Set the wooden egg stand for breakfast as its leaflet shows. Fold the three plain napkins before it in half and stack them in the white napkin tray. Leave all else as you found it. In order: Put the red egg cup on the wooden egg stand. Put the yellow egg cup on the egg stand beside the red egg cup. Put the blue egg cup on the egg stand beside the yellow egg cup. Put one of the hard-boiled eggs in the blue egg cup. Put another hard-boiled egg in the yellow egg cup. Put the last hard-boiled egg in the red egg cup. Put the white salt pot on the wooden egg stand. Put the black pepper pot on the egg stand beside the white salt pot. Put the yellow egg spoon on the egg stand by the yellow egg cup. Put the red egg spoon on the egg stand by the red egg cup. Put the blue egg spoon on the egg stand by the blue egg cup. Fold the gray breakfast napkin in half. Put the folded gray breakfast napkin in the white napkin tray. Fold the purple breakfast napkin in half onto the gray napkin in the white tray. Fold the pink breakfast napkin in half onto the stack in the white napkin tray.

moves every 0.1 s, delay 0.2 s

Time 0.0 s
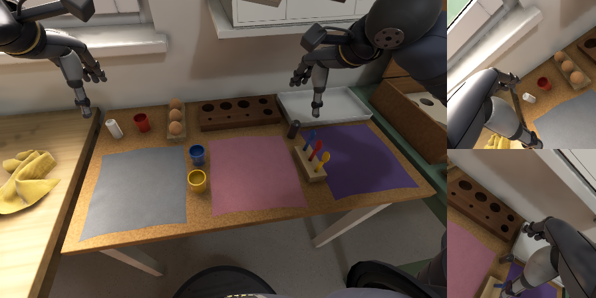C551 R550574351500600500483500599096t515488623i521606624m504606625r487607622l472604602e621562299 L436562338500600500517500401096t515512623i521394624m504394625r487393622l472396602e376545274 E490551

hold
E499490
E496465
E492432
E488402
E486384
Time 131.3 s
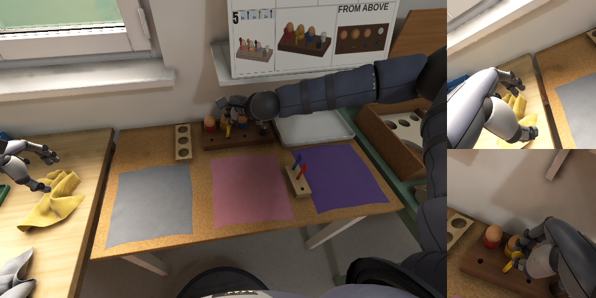C552 R507621378473595512489484598002t516537624i524555625m507552626r490543556l478542551e592545323 L399602313516598506534500406065t515493624i524413625m506413625r490460566l479461559e364552214 E490552

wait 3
R500501500
R500502501500500499500
R500502501500500498500
R500502501500500498500
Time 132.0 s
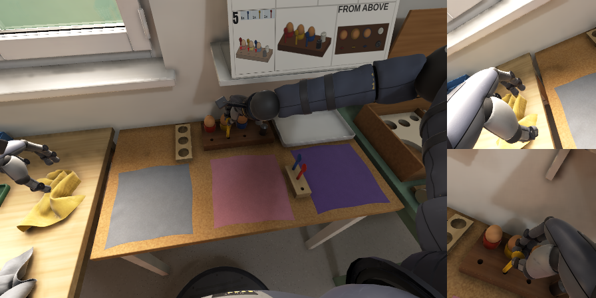C552 R507622378473595512489484598002t516537624i524555625m507552626r490543556l478542551e591545323 L399602313516598506534500406065t515493624i524413625m506413625r490460566l479461559e364552214 E490552

R500502501500500498500
R500502501
R500501501
hold
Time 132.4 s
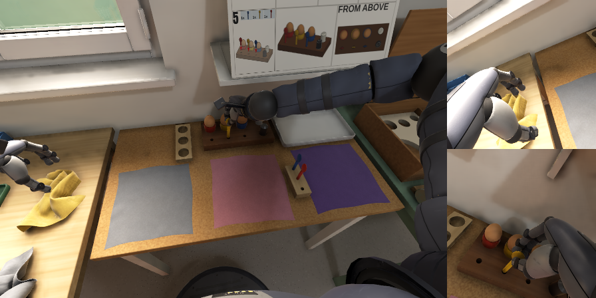C552 R507623379476596512488485598002t516537624i524555625m507552626r490543556l478542551e590545324 L399602313516598506534500406065t515493624i524413625m506413625r490460566l479461559e364552214 E490552

hold
R500500500
R500501500
R500502500
R500503501499500500500
R500505501
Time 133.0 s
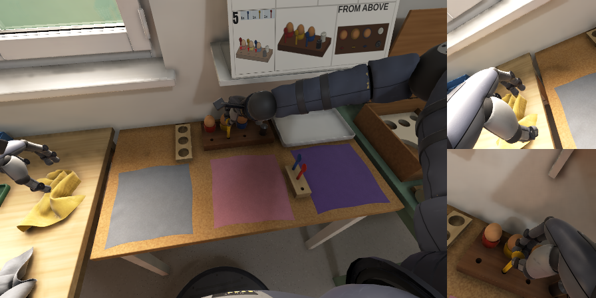C552 R507623379476596512488485598002t516537624i524555625m507552626r490543556l478542551e590545324 L399602313516598506534500406065t515493624i524413625m506413625r490460566l479461559e364552214 E490552

R500506501499500500500
R500506501498500500500
R500506501
R500506501498500500500
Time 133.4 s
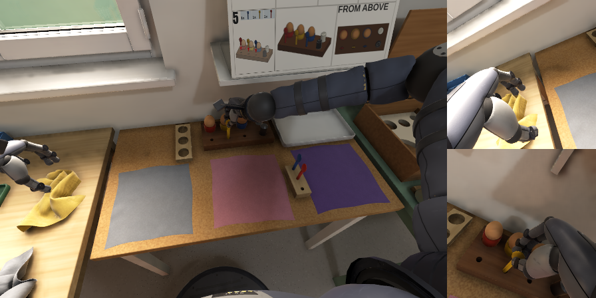C552 R507625379476596510488486598002t516537624i524555625m507552626r490543556l478542551e589546325 L399602313516598506534500406065t515493624i524413625m506413625r490460566l479461559e364552214 E490552

R500505501
R500505501
R500505501499500499500
hold
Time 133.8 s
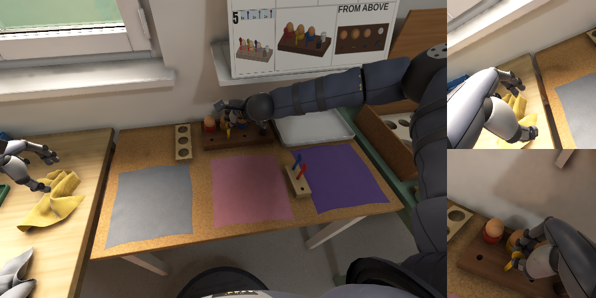C552 R507628380476597508488489599002t516537624i524555625m507552626r490543556l478542551e588547325 L399602313516598506534500406065t515493624i524413625m506413625r490460566l479461559e364552214 E490552

R500501500
hold
R500500500
hold
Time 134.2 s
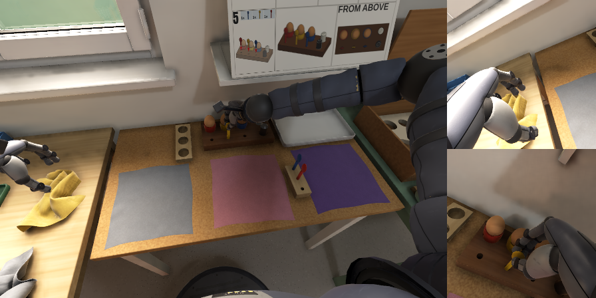C552 R507629380477597507488490599002t516537624i524555625m507552626r490543556l478542551e587547325 L399602313516598506534500406065t515493624i524413625m506413625r490460566l479461559e364552214 E490552

Rt501512496i499496499m499492495
Rt501509497i499497499m499494496
Rt500503499i500499499m499498499
Rt500499500i500500499m500501501
Rt500498500i500502500m500502501
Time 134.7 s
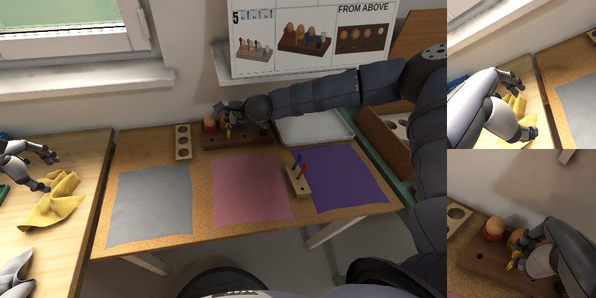C552 R507629380477597507488490599002t516537624i524556625m507552625r490543556l478542551e587547325 L399602313516598506534500406065t515493624i524413625m506413625r490460566l479461559e364552214 E490552

Rt500497500i500503500m500504500
Rt500496499i500504500m500505499
Rt499489500i500512500m500515499r500498503l501498502
Rt499491500i500510501r500499503l500499502
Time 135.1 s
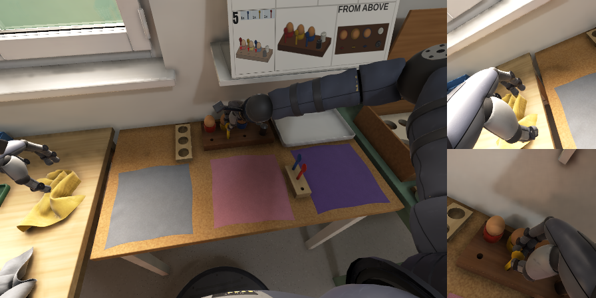C552 R507629380477597507488490599009t516533624i524559625m507556626r490543556l478542551e587547325 L399602313516598506534500406065t515493624i524413625m506413625r490460566l479461559e364552214 E490552

Rr500498507l501498505
Ri500502500r500499505l500500504
Rr500500504l500499502
Rr500500502l500500502
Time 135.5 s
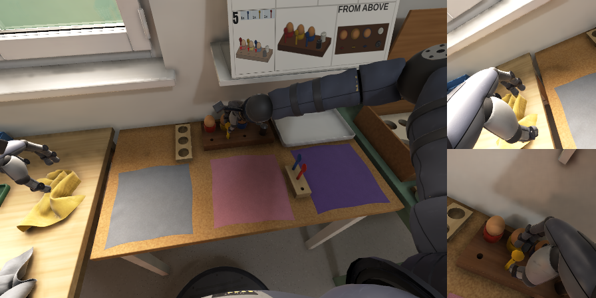C552 R507629380477597507488490599029t515525624i524569626m507569625r490541562l479540556e587547325 L399602313516598506534500406065t515493624i524413625m506413625r490460566l479461559e364552214 E490552

Rr500500502
hold
Rr500500502l500500502
hold
Rl501500501
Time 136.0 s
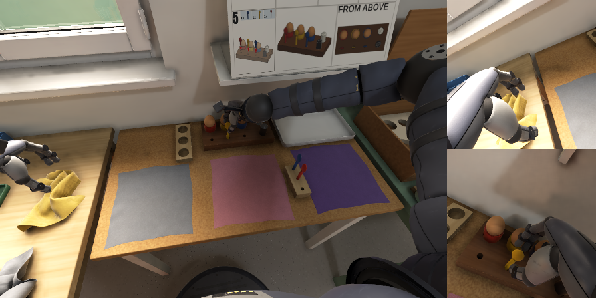C552 R507629380477597507488490599030t515524624i524569625m507569625r490541566l479540559e587547325 L399602313516598506534500406065t515493624i524413625m506413625r490460566l479461559e364552214 E490552

hold
R500499500
Rl500499500
R500497500501500501500
R500495499502500501500
R501492499503500501500
R501490499503500502500
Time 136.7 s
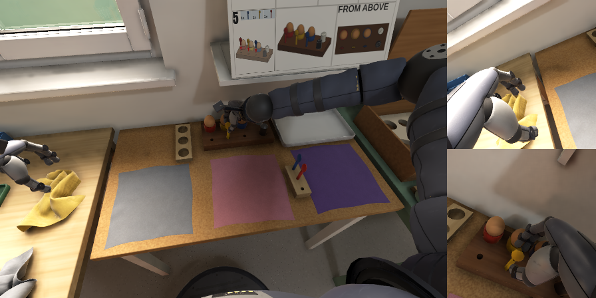C552 R507628380476597508488489599030t515524624i524569625m507569625r490541566l479539559e588547325 L399602313516598506534500406065t515493624i524413625m506413625r490460566l479461559e364552214 E490552

R501489497503500502500
R502489496504501502500
R504489492504504501500
R506491488502506501500
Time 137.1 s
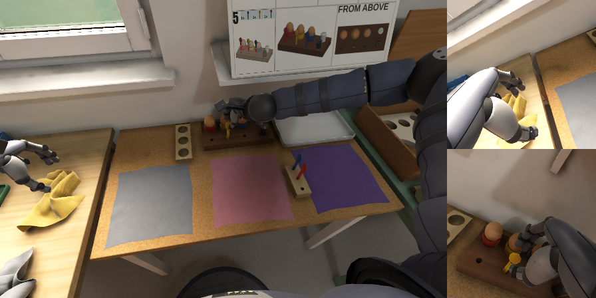C552 R507624379474596513489484598030t515524624i524569625m507569625r490541566l479539559e592547324 L399602313516598506534500406065t515493624i524413625m506413625r490460566l479461559e364552214 E490552

R509493484501509501500e508497496
R512495481500511501500e507497496
R514497479499513501500
R516499480498515500500
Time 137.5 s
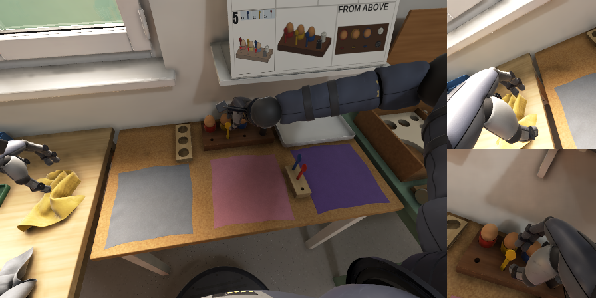C552 R510620374474595519500480598030t515524624i524569625m507569625r490541566l479539559e595546322 L399602313516598506534500406065t515493624i524413625m506413625r490460566l479461559e364552214 E490552

R518499481498516500500
R520500482498516501500
R520500483498516501500
R520500483498516501500
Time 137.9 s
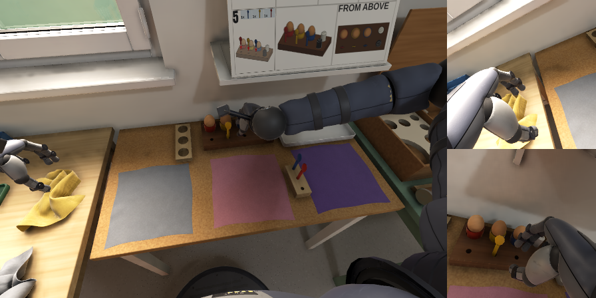C552 R518619365477595523523482596030t515524624i524569625m507569625r490541566l479539559e598547320 L399601313516598506534500406065t515493624i524413625m506413625r490460566l479461559e364552214 E490552

R521501483497517501500
R520501483497517500500
R520500483498516500500
R520500484498516501500
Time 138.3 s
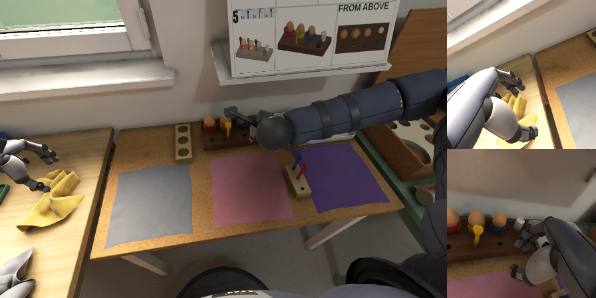C552 R527619358481595525547486587030t515524624i524569625m507569625r490541566l479539559e599548319 L399601313516598506534500406065t515493624i524413625m506413625r490460566l479461559e364552214 E490552

R520500484498516501500
R520500484498516500500e502500499
R519500484498516501500
R519500484498516501500
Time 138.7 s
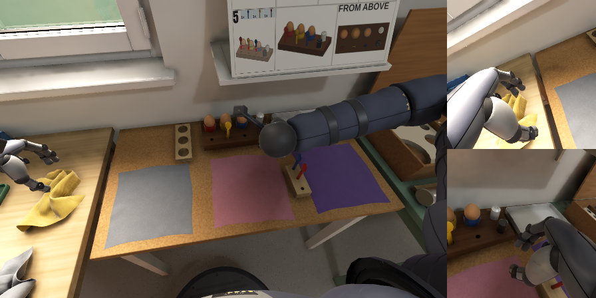C552 R536619350486595527567489574030t515524624i524569625m507569625r490541566l479539559e601550318 L399601313516598506534500406065t515493624i524413625m506413625r490460566l479461559e364552214 E490552

R521500484498516501500
R522500485498517501500
R522501486498516500500e507496496
R522502488499515500500e506492496
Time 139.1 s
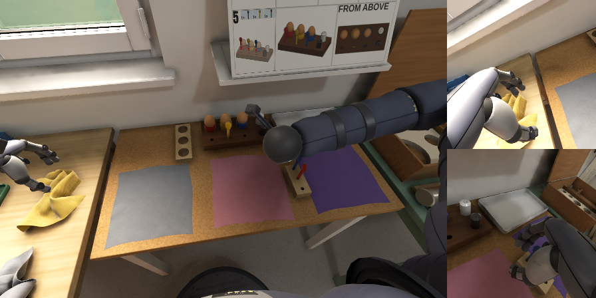C552 R546619343491596527583492555030t515524624i524569625m507569625r490541566l479539559e605551316 L399601313516598506534500406065t515493624i524413625m506413625r490460566l479461559e364552214 E490552

R522501490499515501500e508496493
R522502490499514501500
R521504491499512500500
R518505493499510500500
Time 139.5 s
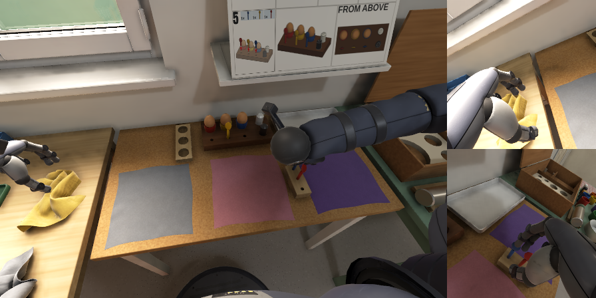C552 R556619338496596527594494534030t515524624i524569625m507569625r490541566l479539559e609550313 L399602313516598506534500406065t515493624i524413625m506413625r490460566l479461559e364552214 E490552

R513507496500508500500
R509509497500505500500
R505511498500503500500
R502512499
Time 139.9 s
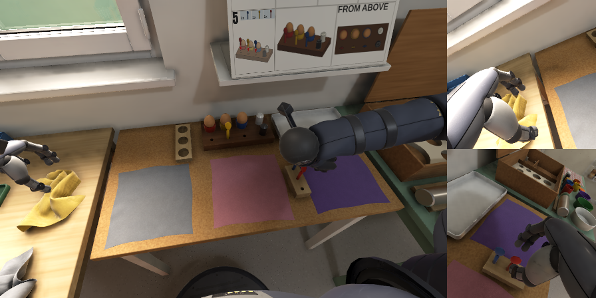C552 R563622335500596527598495521030t515524624i524569625m507569625r490541566l479539559e612552310 L399602313516598506534500406065t515493624i524413625m506413625r490460566l479461559e364552214 E490552

R500512500
R500511501
R500508500
R500505500
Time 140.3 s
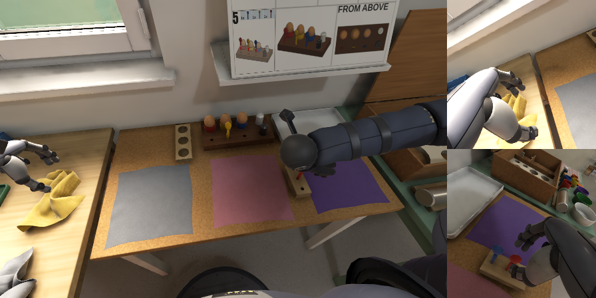C552 R564627335500596527598495519030t515524624i524569625m507569625r490541566l479539559e611555311 L399602313516598506534500406065t515493624i524413625m506413625r490460566l479461559e364552214 E490552

R500503500
hold
R500501500
hold
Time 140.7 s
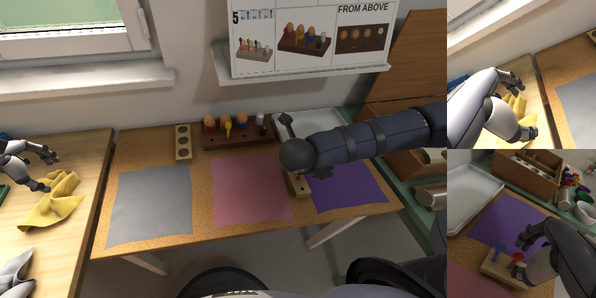C552 R564630335500596527598495519030t515524624i524569625m507569625r490541566l479539559e611556311 L399602313516598506534500406065t515493624i524413625m506413625r490460566l479461559e364552214 E490552

hold
hold
Rt500505500i500496500m500495500
hold
Ri500495500m500495500
